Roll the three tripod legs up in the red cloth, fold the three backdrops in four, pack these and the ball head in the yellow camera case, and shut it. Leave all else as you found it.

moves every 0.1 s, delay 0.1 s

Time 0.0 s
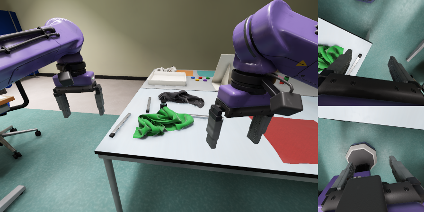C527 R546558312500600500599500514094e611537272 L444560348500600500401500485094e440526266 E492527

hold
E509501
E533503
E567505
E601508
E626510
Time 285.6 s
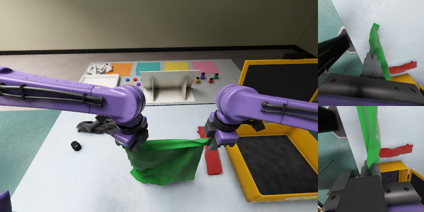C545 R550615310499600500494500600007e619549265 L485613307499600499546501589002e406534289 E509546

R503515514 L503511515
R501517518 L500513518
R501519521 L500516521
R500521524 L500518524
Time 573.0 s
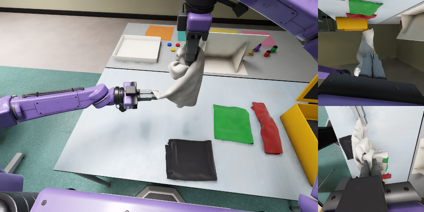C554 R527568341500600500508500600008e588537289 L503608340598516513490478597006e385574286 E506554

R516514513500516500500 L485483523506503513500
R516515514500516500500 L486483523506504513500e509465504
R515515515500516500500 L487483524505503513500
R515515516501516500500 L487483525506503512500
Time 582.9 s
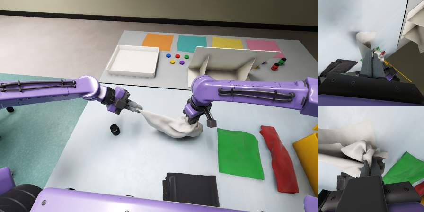C554 R541639326500600501588500548008e610558286 L484629336574567505551439560006e386555284 E506554

R496514474500502500500 L500506475502502500500
R496514474 L500505475502503500500
R496513474500502500500e503505499 L500505475
R496512475 L501505476502502500500
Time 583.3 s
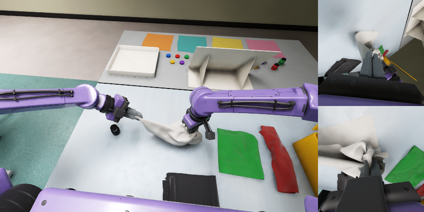C554 R539645316500600500589500546008e610558285 L484631327574567505553437557006e384555280 E506554

R497511477 L501504478502502500500
R497510480500501500500 L501503481502502500500
R497508483 L500502485
R498505488500501500500 L500501489501501500500
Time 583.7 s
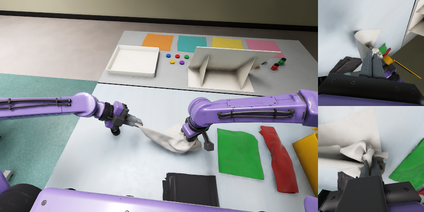C554 R538648309500600500589500545008e611560285 L484633320574567505554436555006e382556277 E506554

R499503492 L500501493
hold
R500501498 L500500498
hold
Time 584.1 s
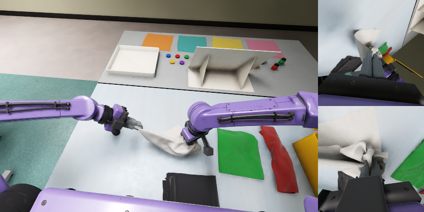C554 R538650306500600500590500544008e611560285 L484633318574567505554436554006e381556276 E506554

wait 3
R500502499
R501504498
R502509495
R502513493e503509500
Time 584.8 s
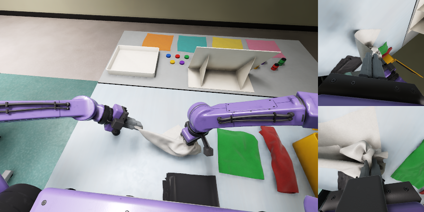C554 R538650306500600500590500544008e611560285 L484633318574567505554436554006e381556276 E506554

R503516492
R503517492
R504517492
R504517492 L500500500
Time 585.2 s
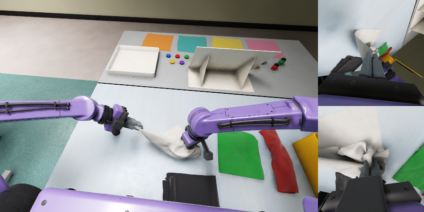C554 R538655304500600500590500544008e612563285 L484633318574567505554436554006e381555276 E506554

R503514493
R502510494
R502506497
R501503498
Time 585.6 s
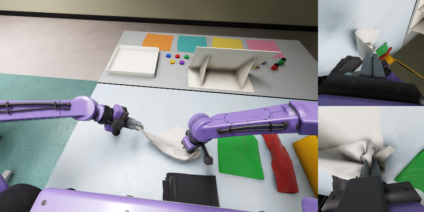C554 R539659302500600500590500544008e612566285 L484633318574567505554436554006e381555276 E506554

hold
hold
hold
R501500500500500500540
R501500500500500500540
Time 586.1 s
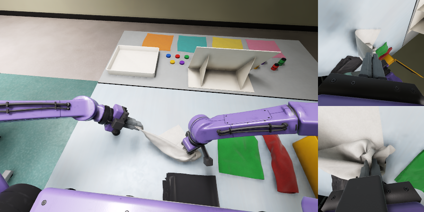C554 R539660301500600500590500544008e612566285 L484633318574567505554436554006e381555276 E506554

R501500500500500500530
hold
hold
hold
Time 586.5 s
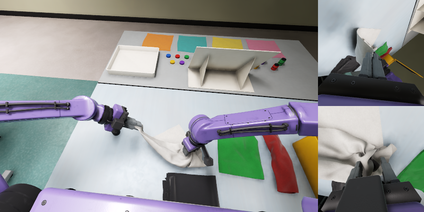C554 R540660301500600500590500544050e612566285 L484633318574567505554436554006e381556276 E506554

hold
R500496500
R500492500
R500484500e503492496
R500477500e504489494
R500471501500499500500e506486492
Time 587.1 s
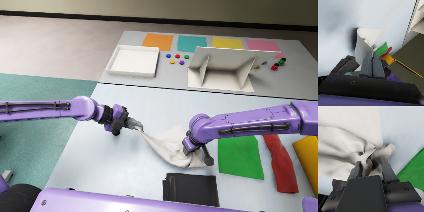C554 R540658301500600500590500544050e613565285 L484633318574567505554436554006e381556276 E506554

R500470502e503485493
R500475503e503488494
R499483504500499500500
R497491508500498500500
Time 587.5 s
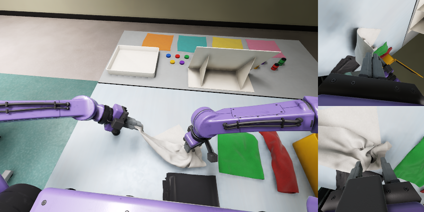C554 R540649302500600501589500545050e614560282 L484633318574567505554436554006e381555276 E506554

R495497513
R492500520499498499500
R489502526
R486502531500498500500e481505516
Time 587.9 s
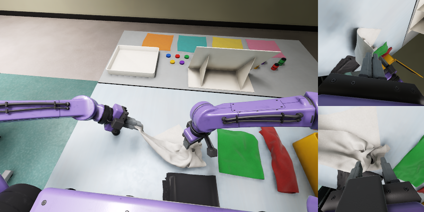C554 R538647305500600500589500546050e612559284 L484633318574567505554436554006e381555276 E506554

R485503534e480506516 L500500500
R484503535501498500500e480508516
R484504534500498500500
R484504532
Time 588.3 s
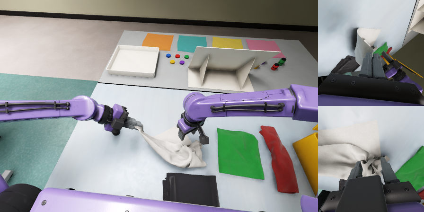C554 R534648316500600500588500548050e606560289 L484633318574567505554436554006e381555276 E506554

R485505529500498500500
R486507525
R487510521
R488516517501499501500e486515509
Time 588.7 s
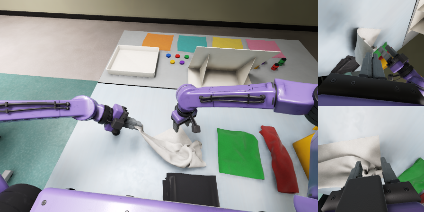C554 R529649326501600499587500550050e599562293 L484633318574567505554436554006e381555276 E506554

R489521516501499501500e488518508
R491524513
R492524511
R494520508501499500500
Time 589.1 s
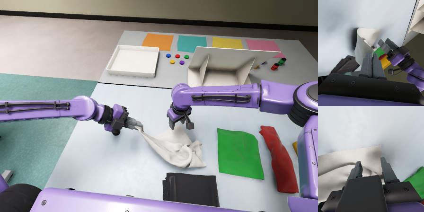C554 R525655331500600500586500551050e594568297 L484633318574567505554436554006e381555276 E506554

R496514505
hold
R499503501
R500501500500500500500
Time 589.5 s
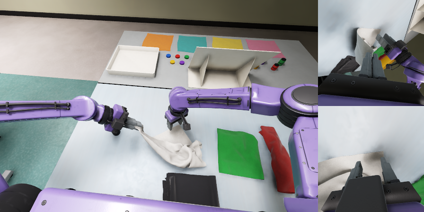C554 R524661333500600500586500552050e591571298 L484633318574567505554436554006e381556276 E506554

R500500500
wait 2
R500502500
R499505500500501500500
R499511500500502500500
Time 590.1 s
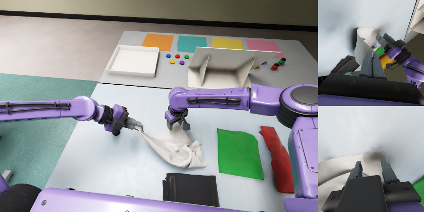C554 R523661333500600500586500552050e591571298 L484633318574567505554436554006e381556276 E506554

R499516501500504500500e497511502
R499520501500504500500
R499521501500504501500
R500517501500503501500
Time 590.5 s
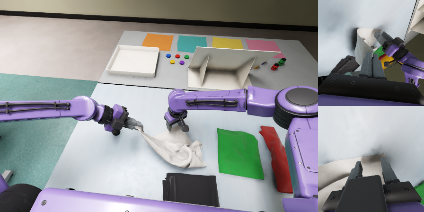C554 R523665334500600500587500549050e590574299 L484633318574567505554436554006e381555276 E506554

R500513500
hold
R500503500500501500500
hold
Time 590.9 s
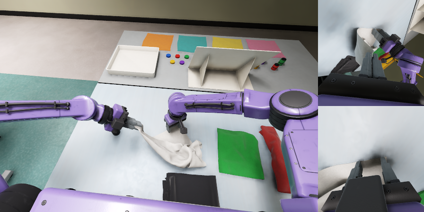C554 R523670334500600500589501546050e589576299 L484633318574567505554436554006e381555276 E506554

R500500500
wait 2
R500500500
R500501500
R500503500
R500504500
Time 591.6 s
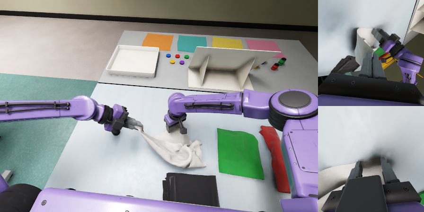C554 R523670334500600500589500546050e588576299 L484633318574567505554436554006e381555276 E506554

R500504500
R500504500
R500504500500500500495
hold
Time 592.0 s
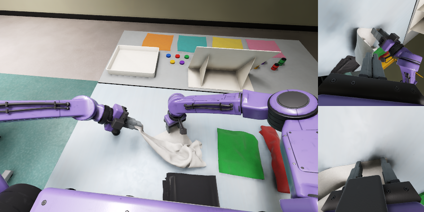C554 R523671334500600500589500546050e588577299 L484633318574567505554436554006e381555276 E506554

R500504500500500500497
R500503500
R500503499500500500497
hold
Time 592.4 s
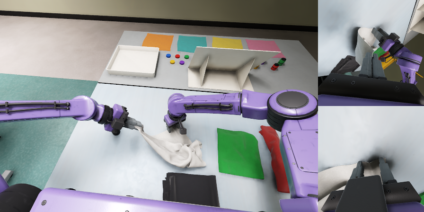C554 R523672334500600500589500546042e588577299 L484633318574567505554435554006e381555276 E506554

R501503499500500500497
R501503500500500500490
R501503500500500500497
hold
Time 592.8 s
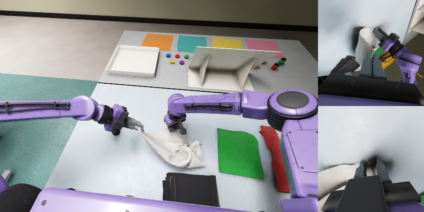C554 R523672334500600500589500546029e588577299 L484633318574567505554436554006e381555276 E506554

R501503500500500500494
hold
hold
hold
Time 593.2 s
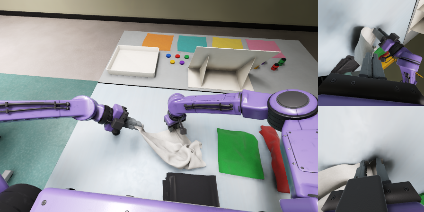C554 R523672334500600500589500546028e588577299 L484633318574567505554436554006e381555276 E506554

R501503499500500500495
hold
hold
hold
hold
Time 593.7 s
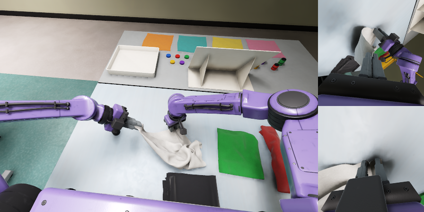C554 R523671334500600501589500546023e588577299 L484633318574567505554436554006e381555276 E506554

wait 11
R500504500
hold
R501503499
hold
hold
hold
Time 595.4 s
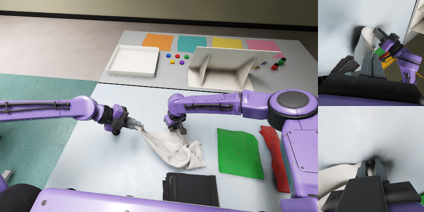C554 R523671334500600501589500546023e588577299 L484633318574567505554436554006e381555276 E506554

hold
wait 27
R500504499499500500494
hold
R500503500
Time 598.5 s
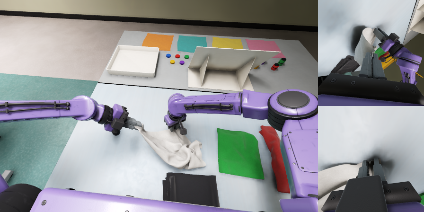C554 R523672334500600500589500546017e588577299 L484633318574567505554436554006e381555276 E506554

hold
R501503500500500500494
hold
hold
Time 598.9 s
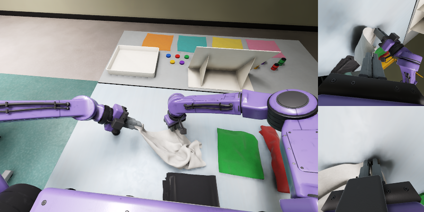C554 R523672334500600500589500546011e588577299 L484633318574567505554436554006e381555276 E506554

hold
R501503499500500500497
R501503499500500500497
R500503499500500500497
hold
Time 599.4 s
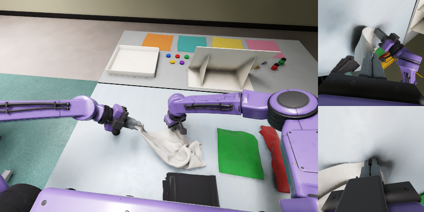C554 R523671334500600500589500546007e588577299 L484633318574567505554436554006e381555276 E506554

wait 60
R501501500 L500499501
R501498500499501500500 L500498501501500500500
R501492500 L500496502
R502484500500502500500 L499494502502501499500
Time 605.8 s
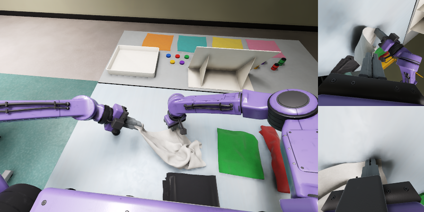C554 R523671334500600500589500546003e588576299 L484633318574567505554435554006e381555276 E506554

R502474500500502500500 L499491503502501499500
R502468499500503500500e508482497 L499489504503501499500
R503462499500503500500e509479496 L499486506503500499500
R504459500499504500500e509476495 L499483508504500498500
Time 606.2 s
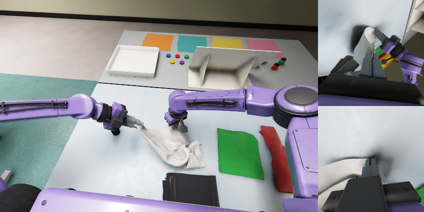C554 R523666334500600500590500544003e589572299 L484631319575566506554434552006e380556274 E506554

R505456501500505500500e509474494 L499481509504501498500
R505455500501505500500e509474493 L499479510504501498500
R506455501502506500500e510476492 L498477512503501498500
R507455501502506499500 L499475513503501498500
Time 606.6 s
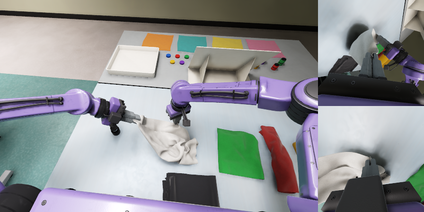C554 R524653334500600500592500540003e593564297 L483625321576564508553431549006e379556272 E506554

R508456502502506500500 L499473515503501498500
R509456502502506500500 L500472515504501498500
R509456502502506500500e510477488 L499470516504501498500
R510456503502506499500e509478488 L499469517504501499500
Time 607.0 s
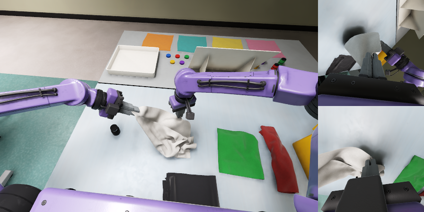C554 R527636334500600503594499533003e596555293 L483616326578562510552428546006e378556270 E506554

R510456503502506499500e508480488 L500469518503501499500
R510456504502506500500 L500469519503501498500
R510456504502506500500 L501469519503501498500
R510456504502506500500 L500469519504501498500
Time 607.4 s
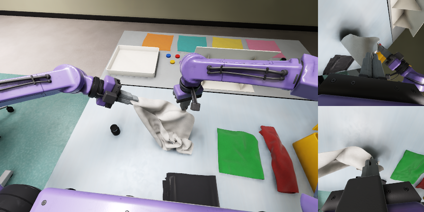C554 R530624335500600505596498528003e599548289 L483608331578561511552426543006e379554271 E506554

R510456504502506500500e504481487 L501470518504501498500
R509457505503506500500e504483488 L501471517504501498500
R509457507503506500500e502484489 L501471517504501498500
R509457509503506500500e501483489 L501471517504501498500
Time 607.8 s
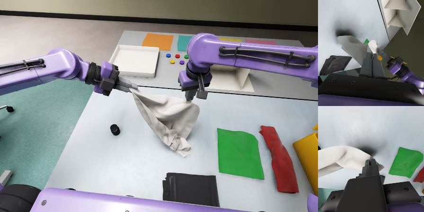C554 R533608337500600509598498520003e601541285 L483596338580559513550423539006e381551272 E506554

R509456511503506500500e499483489 L501471517504501499500
R509456512504506500500e497484490 L501472517504501499500
R509456514504506500500e496485491 L502472518504500498500
R509457515504506500500e494486493 L502471518504501498500
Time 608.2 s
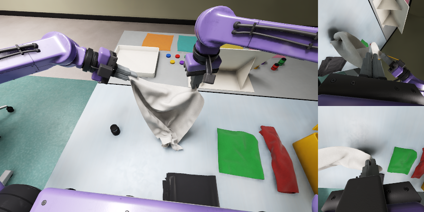C554 R536594340501599512599498513003e601536281 L483587343581557515550421535006e383548273 E506554

R509457517504506500500e493486494 L502471518504501498500
R509458518504507501500e491487495 L501470519504501499500
R509460518504507501500e490488497 L502470520504500498500
R509461518504507500500e489489498 L502469520504500498500
